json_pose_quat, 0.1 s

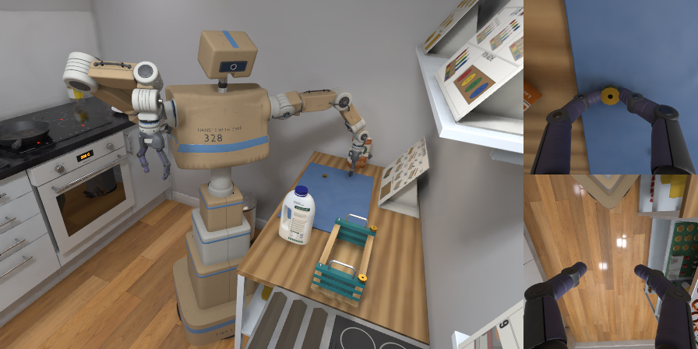R 294 -311 331, 1 0 -100, 80 61 0, 62, tips 0 -40 146, 0 39 147. L 60 754 25, 0 0 -100, 73 -69 0, 19, tips 0 17 146, 0 -18 146. Base. Camera 1199 -369 837, -78 38 -50, 40 91 7
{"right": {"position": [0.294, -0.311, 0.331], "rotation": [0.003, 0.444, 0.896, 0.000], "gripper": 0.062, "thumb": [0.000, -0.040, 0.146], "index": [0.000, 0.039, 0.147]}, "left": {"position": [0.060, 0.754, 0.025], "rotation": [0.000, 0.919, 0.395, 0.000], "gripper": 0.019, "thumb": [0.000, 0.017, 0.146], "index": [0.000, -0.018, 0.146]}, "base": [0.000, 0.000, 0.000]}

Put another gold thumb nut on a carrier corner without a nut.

{"right": {"position": [0.294, -0.311, 0.332]}, "left": {"position": [0.060, 0.754, 0.028], "gripper": 0.002, "thumb": [0.000, -0.013, 0.129], "index": [0.000, 0.025, 0.119]}}
